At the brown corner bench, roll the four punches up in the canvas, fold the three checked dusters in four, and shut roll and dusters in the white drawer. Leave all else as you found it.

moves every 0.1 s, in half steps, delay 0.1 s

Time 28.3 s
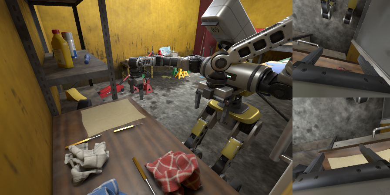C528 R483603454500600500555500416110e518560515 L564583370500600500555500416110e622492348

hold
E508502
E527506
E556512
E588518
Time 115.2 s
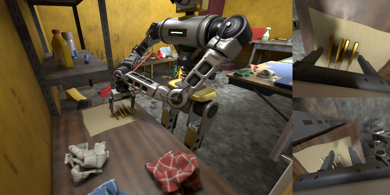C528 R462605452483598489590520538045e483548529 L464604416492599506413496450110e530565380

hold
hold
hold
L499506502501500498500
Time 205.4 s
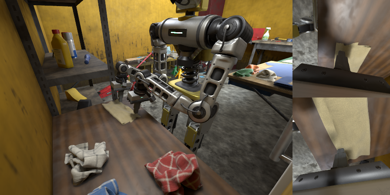C528 R457607443486599498417487445000e523582476 L484607411478597510418487445000e552576366

R501514498 L502514504
R500512500 L500512500
R502508501 L500508500
L501504498
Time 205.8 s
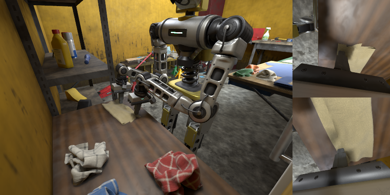C528 R457610443487599498417488446000e524582476 L484609412478597510418487445000e553576367

R500502500
L498500499
hold
hold
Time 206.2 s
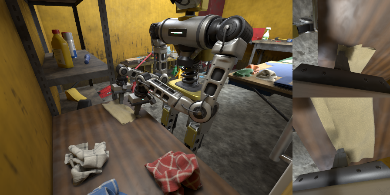C528 R458610443487599498417488446000e524582476 L484610412478597510418487445000e553576367

L500502500
R500502500 L499504502
R500504500 L499506502
R500504500 L499506502
L500506500
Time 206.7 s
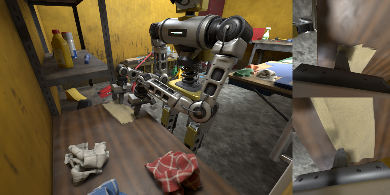C528 R458611443487599498417488446000e524582477 L484610412478597510418487445000e553576367

R500502500 L500508500
R497504501 L500508500501500498500
R499506502
R504506505 L503508502
R510506506 L509506505
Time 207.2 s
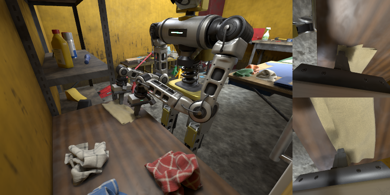C528 R458611443487599498417487446000e525582477 L484611412478597511418488445000e553576367

R515506509 L512508507
R517506510 L512508507
R514506511 L513508506
R514506511 L513508506
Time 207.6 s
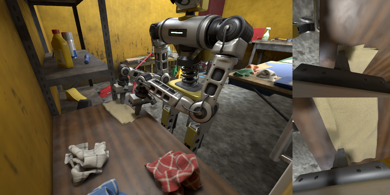C528 R460611445486599498417487446000e528582479 L485611413478597511418487445000e554577367

R515506509 L513510506
R517506510 L515510507
R517508510 L515510507
R515508509 L515508507
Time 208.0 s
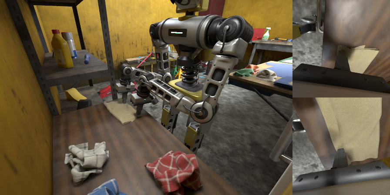C528 R463611447486599498417487446000e531581480 L488611414478597511418487445000e556577367

R515508509 L514508508
R516508512 L512510507
R518508513 L513508506
R517508510 L515508507
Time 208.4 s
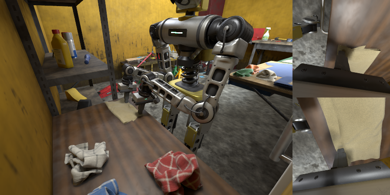C528 R466611449486599497417487446000e535580482 L489611416478597511418487445000e557578368

R517508510 L514510508
R517506510 L514510508
R516506512 L515508507
R514508511 L515508507
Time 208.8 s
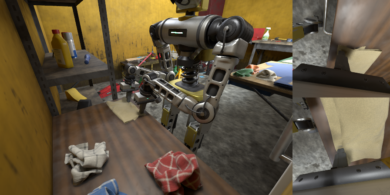C528 R470611451486599498417487446000e538579484 L492611417478597511418487445000e558578368

R515508509 L513510506
R515508509 L513510506
R510508506
hold
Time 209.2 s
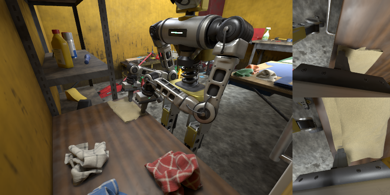C528 R472611452486599497417487446000e540578485 L493611418478597511418487445000e559578369

hold
hold
hold
hold
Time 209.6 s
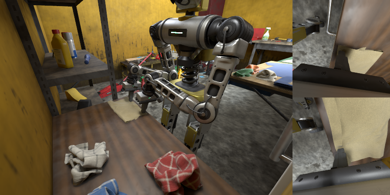C528 R472611452486599497417487446000e541578486 L494611418478597511418487445000e559578369

hold
hold
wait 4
R503502502 L504504500
R503498502 L504500500498502496500
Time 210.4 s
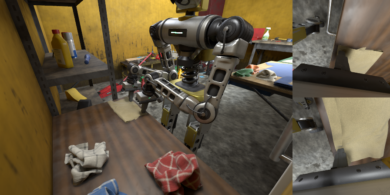C528 R472611452486599498417487446000e541578486 L494611418478597511418487445000e559578369

R500492500501498498500 L502494501
R498490499 L500490500499500497500
R497494501
hold
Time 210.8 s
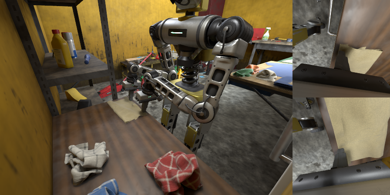C528 R472610453487599498417488445000e540579485 L494609418480598510417489445000e558578369

R500500500
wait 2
Re482500529
R500500500e465500556
Re456498564
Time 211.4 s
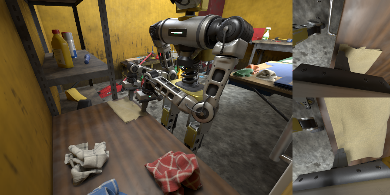C528 R472609453487599498417488445000e538579488 L494609418480598510417489445000e558578369

Re455494562
Re452490559
Re448486557
Re448484555
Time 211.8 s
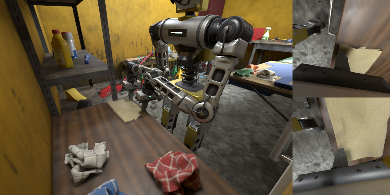C528 R472609453487599498417488445000e526577504 L494609418480598510417489445000e558578369

Re446480549
Re447478545
hold
Re488494509
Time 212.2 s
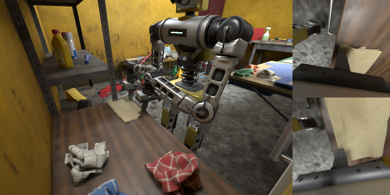C528 R472609453487599498417488445000e516573513 L494609418480598510417489445000e558578369

hold
hold
R499500497501500498500 L497500501499500497500
R497500493502500497510 L494500499500500496510
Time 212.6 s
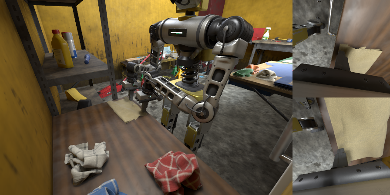C528 R472609453487599498417489445000e515573513 L494609418481598510417489445000e557578369

R494502491503500495506 L490500496503500495506
R495500490504500493507 L491500495504500493506
R496500491505500491500 L491500495504502493500
R495500492505500491504 L492500498504502493500
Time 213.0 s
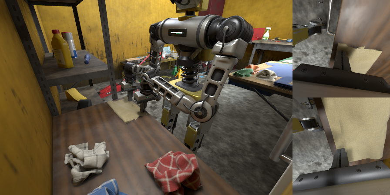C528 R471609451491600501417493445004e513574510 L493609418484598511417493445003e556578370

R497500493504502493500 L494500499502500492500
R499502494504502493503 L497500498502500492503
R499504497504500493500 L498502499504500493500
R500502500503500495500 L500502500503500495500
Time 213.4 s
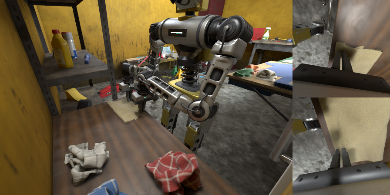C528 R471610450498600505416500446008e509576505 L491610417491599515416500446007e553577370

R502504501502500497500 L500504500
R500506500 L500506500
hold
hold
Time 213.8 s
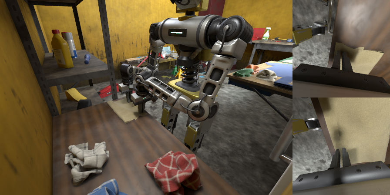C528 R471611449500600506416503446008e509576504 L491610417492598516416502446007e553577370

hold
L500502500
R500504500 L500504500
L500508500
R500504500 L499508502
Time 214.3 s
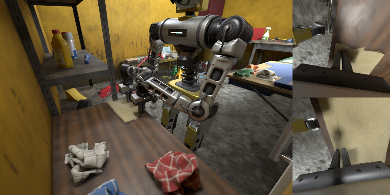C528 R471611449500600506416503446008e509576504 L491611417492598516416502446007e553577370

R500506500 L499510502
R499508502
hold
L500508500
R500508500500500500505 L500506500501500498505
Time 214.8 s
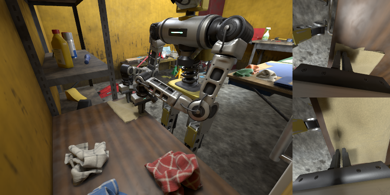C528 R471611449499600506416502446008e509576504 L491611417492599515416502446007e553577370

R500506500
hold
R498502499 L498508499
R498500499501500498505 L498508499500500500506
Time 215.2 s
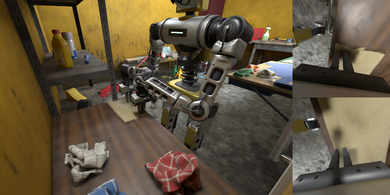C528 R471611449499600505416502445013e509576504 L491611417493598516416502446012e553577370

R497502501
R497504501
R497506501
R498506499500500500505 L498508499498500499506
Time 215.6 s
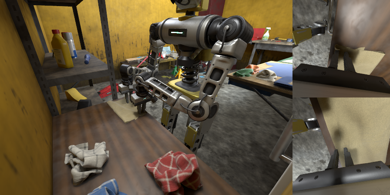C528 R471611449500600505416503445018e509576504 L491611417493598516416502446017e553577370

hold
L497508498500500500500
hold
R497506501502500501505 L499508497500500500505
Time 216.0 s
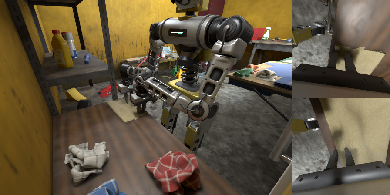C528 R470611449500600505416503445022e509576504 L491611417493599515416502446022e553577370

L499508497
R497506501500500500505 L498508496500500500505
R497506498
hold
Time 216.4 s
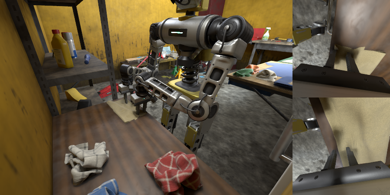C528 R470611449499600505416502445031e509576504 L491611417492598516416502446031e553577370

hold
R497506501501500498506 L497510498499500497506
hold
L498508496
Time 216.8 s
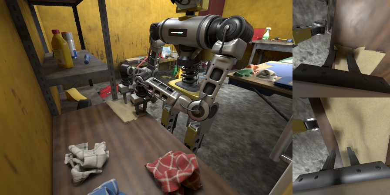C528 R470611449499600505416502445037e508576504 L490611417493599515416502446036e552577370

L499508497
R497506501502502501505 L499508497500498500505
hold
R498506499501500498505 L499510497501500498505
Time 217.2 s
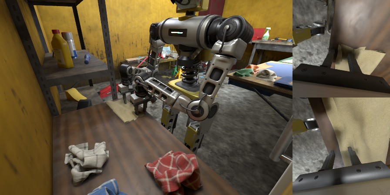C528 R470611449499600505416502446042e508577504 L490611417492598515416502446041e552577370

hold
R497506498501500498505 L498510496499500497505
L498508496
hold
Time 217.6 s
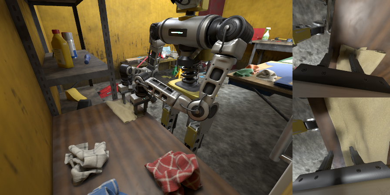C528 R470611449499600505416502446051e508577503 L490611417492599515416502446050e552576370

hold
R497508501500500500505 L499510497501500498506
hold
R497506501503500499500 L499508497
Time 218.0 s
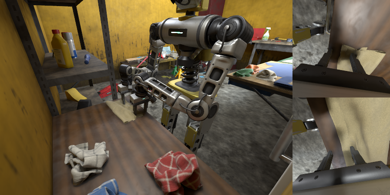C528 R469611448499600505416502446056e508577503 L490611416492598515416502446056e552576370

hold
hold
hold
hold
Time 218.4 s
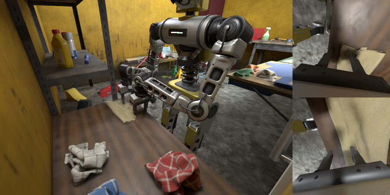C528 R469611448499600505416502446056e508577503 L490611416492598515416502446056e552576370

hold
R500500500 L498504499
R500496500500500500495 L499498497500498500495
R500490500 L498490499
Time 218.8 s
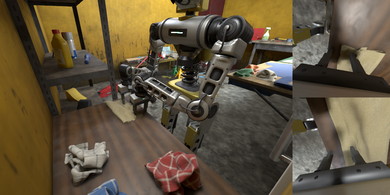C528 R469611448499600506416502446056e508577503 L489611416492599515416502446056e552576370

R499486502499500502490 L500486500500498500486
R494490499 L497490501
R489496495499500502489 L494496499499500502489
R481500493 L488500497
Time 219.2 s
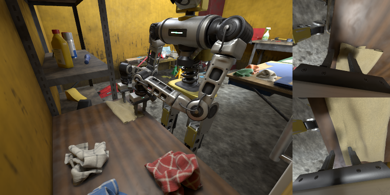C528 R468609448498600505416501446032e507577503 L489609416492599515417501445031e551576370

R477504491500500500495 L484504495500500500495
R484506492 L487506494
R490506496 L494508499
R497506498 L499508502
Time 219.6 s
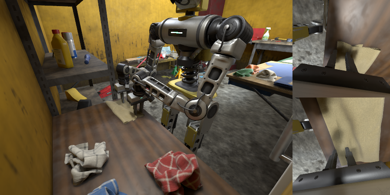C528 R465609447498600505416501446026e505577501 L486609415491599515416501445026e550576370

R500508500 L500508500
L501506498
hold
hold
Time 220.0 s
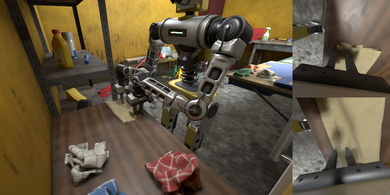C528 R464611447498600505416501446026e505577501 L486611415491599515416501445026e550576370

hold
hold
hold
hold
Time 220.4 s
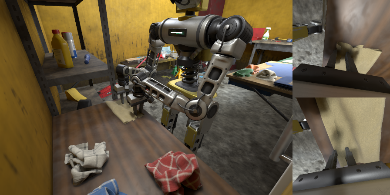C528 R464611447498600505416501446026e505577501 L486611415491599515416501445026e550576370

R500502500 L500502500
L499504502
R500504500 L499506502
L500508500
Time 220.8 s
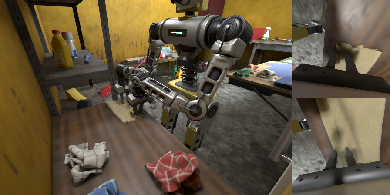C528 R464611447498600505416501446026e505577501 L486611415491599515416501445026e550576370

R498504499
L500506500
R500502500
R500504500
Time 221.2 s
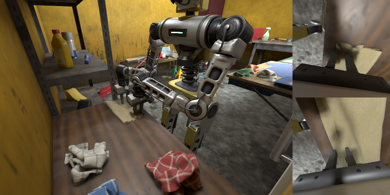C528 R464611447498600505416501446027e505577501 L486611415491599515416501445026e550576370

hold
hold
R497504501500500500496 L498506499500500500496
hold
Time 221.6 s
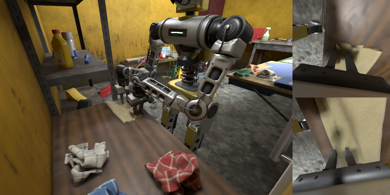C528 R464611447498600505416501446027e505577501 L486611415491599515416501445026e550576370

R497504498500500500497 L497506498500500500495
R495504497 L497506498
R495504497500500500496 L495506497500500500497
hold
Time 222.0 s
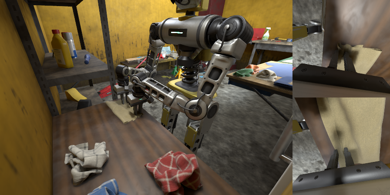C528 R464611446498600504416501446020e505577500 L486611415491598515416501445018e550576370

R497506498502500501496 L496506495500500500496
R495506497 L496506495
R495506497500500500497 L496506495498500499497
hold
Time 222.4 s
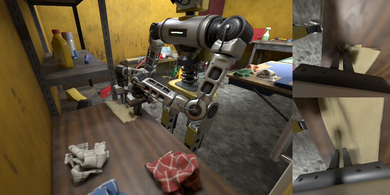C528 R463611446498600505416501446008e504577500 L485611415491598515416500445008e549575370

R497504498500500500497 L497506498500500500497
R495504497 L495506497
R494506499 L496508495
L496508495
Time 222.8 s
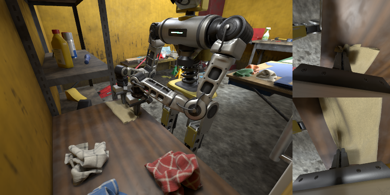C528 R462611445498600505416501445003e503577499 L484611414491598515416501445003e549575370

R497504498 L498506496
hold
R497506501
hold
